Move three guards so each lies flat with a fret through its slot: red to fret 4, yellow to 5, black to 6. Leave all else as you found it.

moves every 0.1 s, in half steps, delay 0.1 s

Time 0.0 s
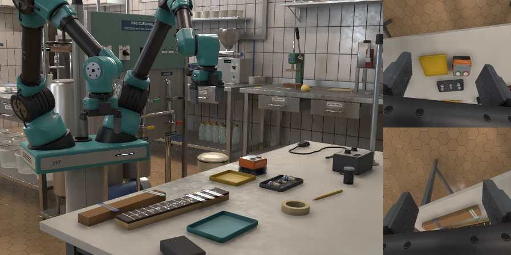C510 R429570612500600500586500552094 L514551670500600500585500552094

hold
R504500498
R511502495498500499500
R524506490497498498500
R538510485495496497500
R553514477492496494500
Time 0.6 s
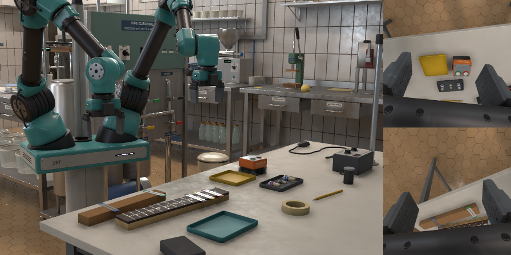C510 R433570611501600499585500552094 L514551670500600500585500552094

R567518471489496492460
R580522466489494492460
R593524463488494489460
R598524459486494488460
R598524459485492487460
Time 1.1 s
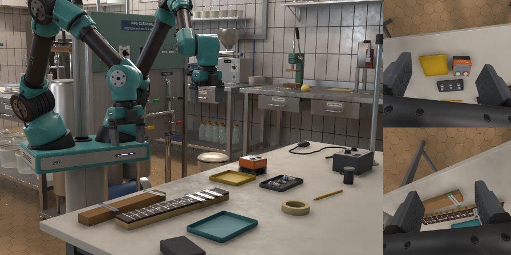C510 R453576602509599489583499556070 L514551670500600500585500552094

R601524458484492488460
R601524458485494490464
R599526457486494488500
R598530459485494487500
R597534461484492488500
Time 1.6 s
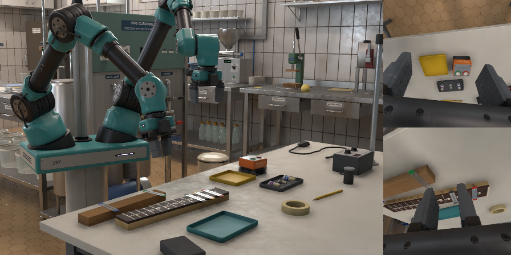C510 R480583590520595477579499562025 L514551670500600500585500552094

R597536461485492490500
R587538464488494489500
R574536469490496490500
R556530476490496493500
R542528483492496494500
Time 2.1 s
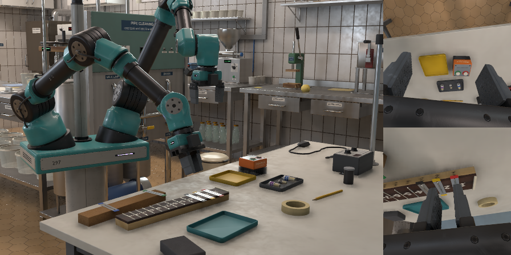C510 R503592580529590468575500566020 L514551670500600500585500552094

R525518489
R512514494497500498500
R504504498
hold
hold
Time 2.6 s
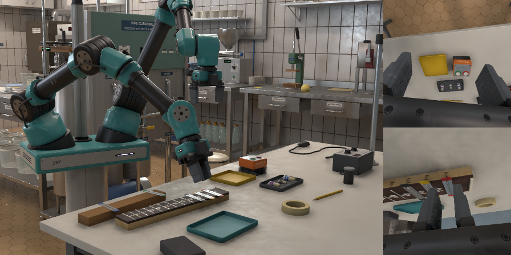C510 R508596578531588465574500567020 L514551670500600500585500552094

hold
R506506495
R511514488
R512522486
R511524488
R507524493
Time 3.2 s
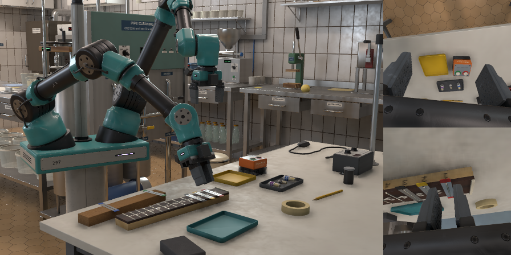C510 R510599576531588465574500567020 L514551670500600500585500552094

R501518498
hold
hold
hold
R500500500500500500492
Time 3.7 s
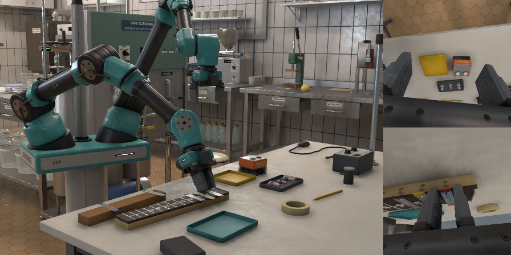C510 R511603576531588465574500567020 L514551670500600500585500552094

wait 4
R500500500500500500497
hold
hold
R500494500
R500488500
R501482498
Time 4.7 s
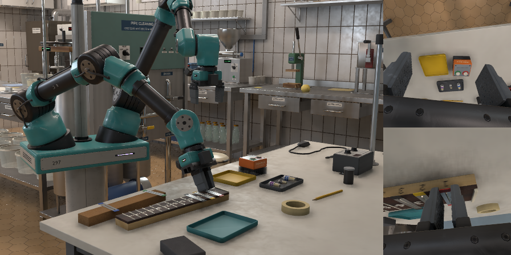C510 R511602576531588465574500567014 L514551670500600500585500552094

R500480497
R488482489
R475488477
R456494462
R444500451
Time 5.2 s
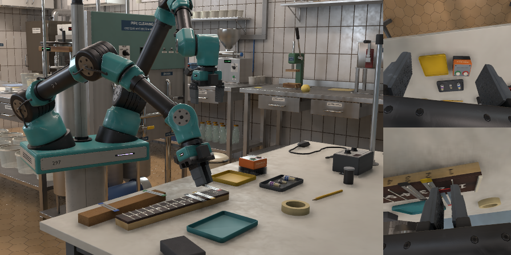C510 R508598573531588465574500567014 L514551670500600500585500552094

R441506446
R443508450
R459510464
R478510479
R491506491
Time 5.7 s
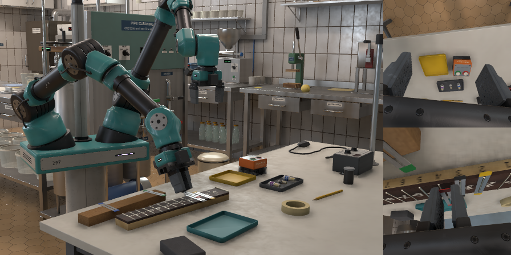C510 R494599561531588465574500567014 L514551670500600500585500552094

hold
hold
hold
R500502500
R500506500
R500508500
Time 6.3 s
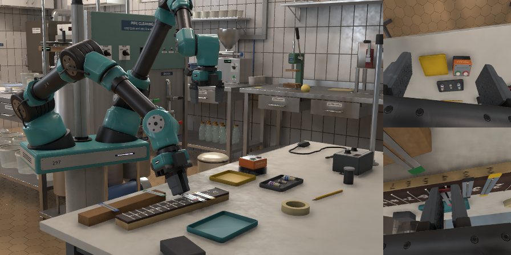C510 R493600559531588465574500567014 L514551670500600500585500552094

R500510500
R500508500
R500506500
R500504500
R500504500
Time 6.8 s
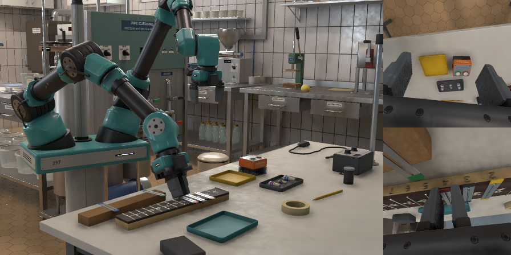C510 R493602559531588465574500567014 L514551670500600500585500552094

R500504500
R500504500500500500506
hold
hold
hold
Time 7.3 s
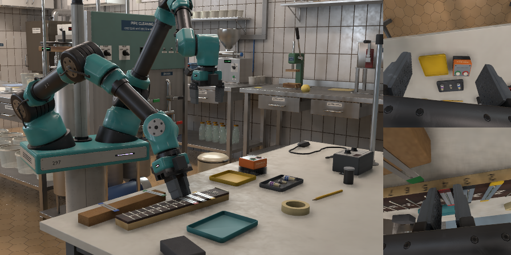C510 R493603560531588465574500567020 L514551670500600500585500552094

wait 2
R500494500
R500484500
R500474500
R503474502
R517482514
R530492526
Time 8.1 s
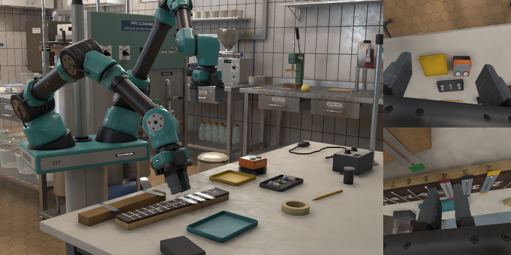C510 R493598560531588465574500567020 L514551670500600500585500552094

R539500535
R541502536
R537502534
R527502524
R515500513
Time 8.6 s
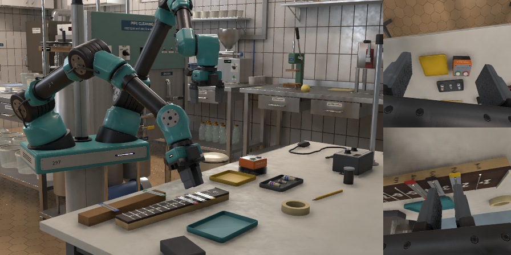C510 R502598568531588465574500567020 L514551670500600500585500552094

hold
hold
hold
R500506500
R500512500
R500516500
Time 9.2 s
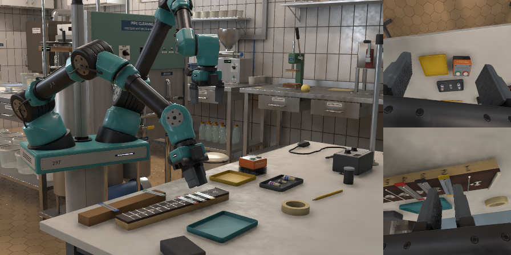C510 R504598570531588465574500567020 L514551670500600500585500552094

R500518500
R500518500
R500514500
hold
hold
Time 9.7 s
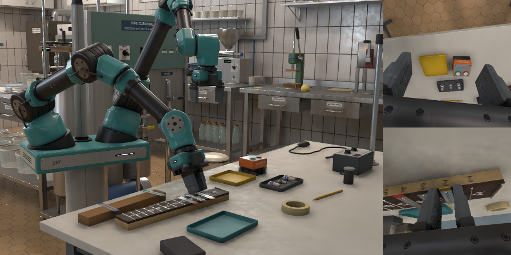C510 R504602570531588465574500567020 L514551670500600500585500552094

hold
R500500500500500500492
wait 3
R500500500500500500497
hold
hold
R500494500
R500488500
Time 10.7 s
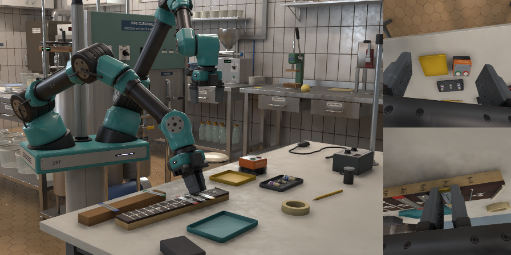C510 R504603570531588465574500567014 L514551670500600500585500552094

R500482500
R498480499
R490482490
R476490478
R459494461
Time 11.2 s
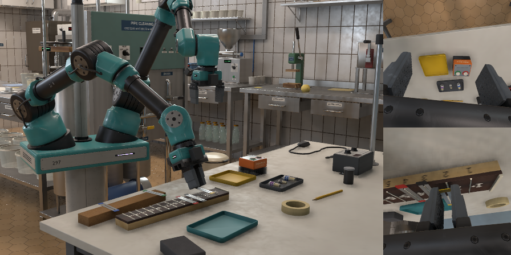C510 R504598569531588465574500567015 L514551670500600500585500552094

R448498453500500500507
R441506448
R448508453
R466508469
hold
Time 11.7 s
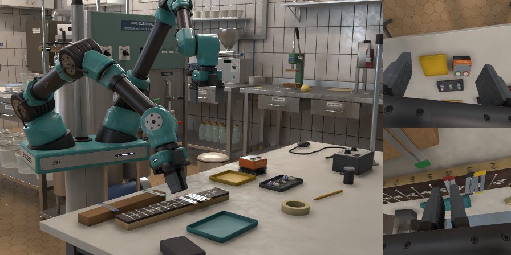C510 R490599557531588465574500567012 L514551670500600500585500552094

hold
hold
R517500500498500499500
R538500498497500498500
R566498497495500494500
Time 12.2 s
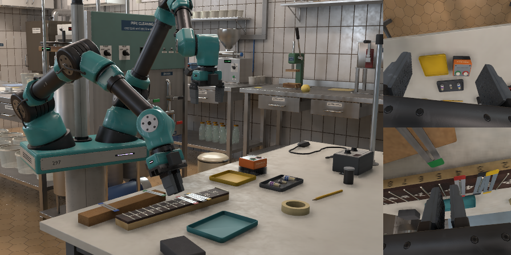C510 R490599556532588465574500567012 L514551670500600500585500552094

R586498497493500493500
R594498498492500494500
R591498496492500494509
R571498496492500494500
R550498499493502495500
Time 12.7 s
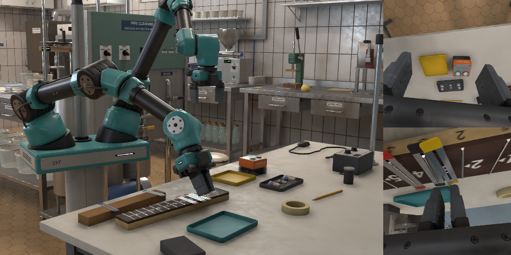C510 R512598555536584460574500567015 L514551670500600500585500552094

R528498498
hold
hold
R501500498
hold
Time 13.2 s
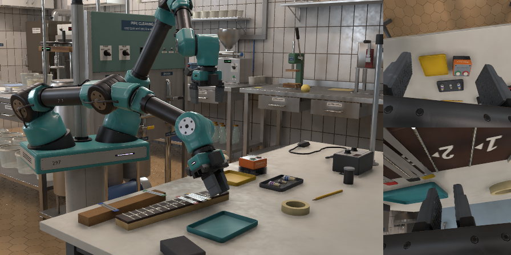C510 R519598555538582457575500566021 L514551670500600500585500552094

hold
R500504500
R500510500
R500514500
R500514500
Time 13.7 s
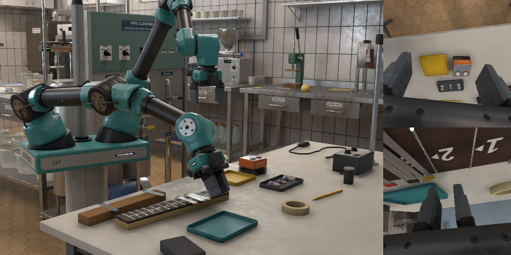C510 R519599555538582457575500566021 L514551670500600500585500552094

R500512500
R497508500
R495502504
R491500506
R490500507
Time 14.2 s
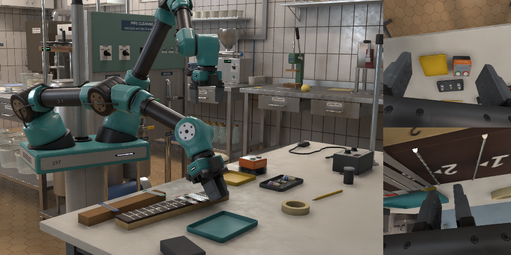C510 R519602555538582457575500566021 L514551670500600500585500552094

R490500507
R493500507
R494500505
R498494503
R500490500
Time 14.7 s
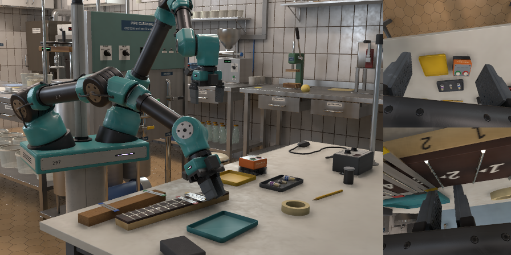C510 R516602557538582457575501566021 L514551670500600500585500552094

R500484500
R497482500501498498500
R487486508
R473492518502496501500
R460496528502494504500
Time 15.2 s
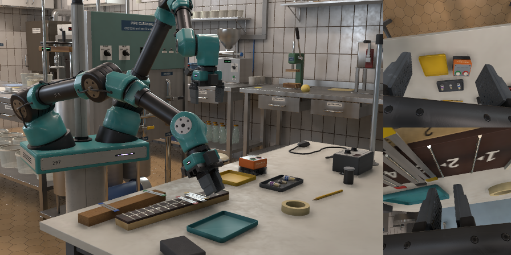C510 R515598557539582457574500567021 L514551670500600500585500552094

R450498533503492502500
R446500535503492502500
R446500535503492502500
R460502528502494501500
R473500518502496501500
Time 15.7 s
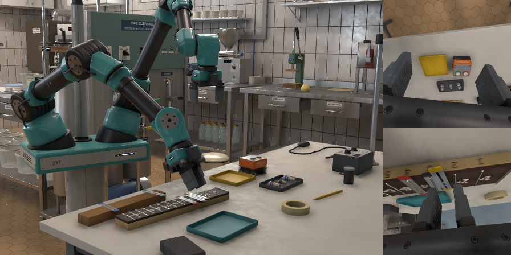C510 R502598566539584461570500572021 L514551670500600500585500552094

R487502508
hold
R499502502
hold
hold
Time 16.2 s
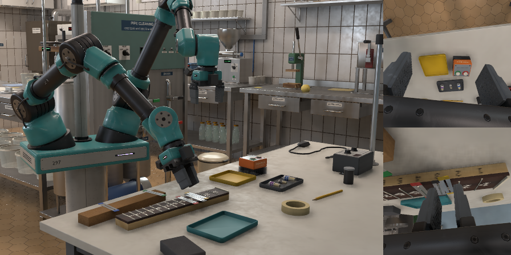C510 R499598569539584463568500573021 L514551670500600500585500552094

R501502498498500499500
R500502500494502498500
R498506499491502499500
R498512499491502499500
R500516500
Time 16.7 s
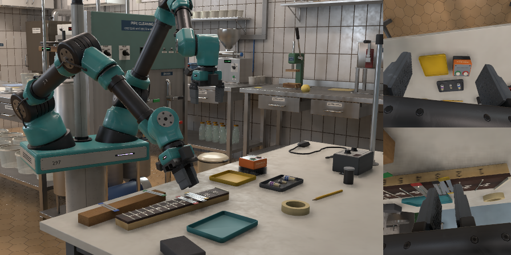C510 R499598568540582459569503572021 L514551670500600500585500552094

R500516503
R500512500
R498508499
R500504500
hold
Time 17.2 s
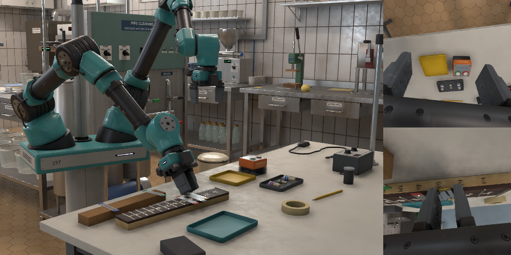C510 R498602568540581457570504572021 L514551670500600500585500552094

R501500498
R501500498500500500491
R500500500
hold
hold
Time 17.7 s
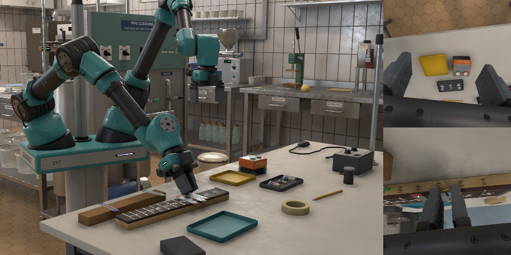C510 R499602568540581457570504572015 L514551670500600500585500552094

hold
R500500500500500500497
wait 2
R500496500
R500490500
R500486500
R500484500
R498484499
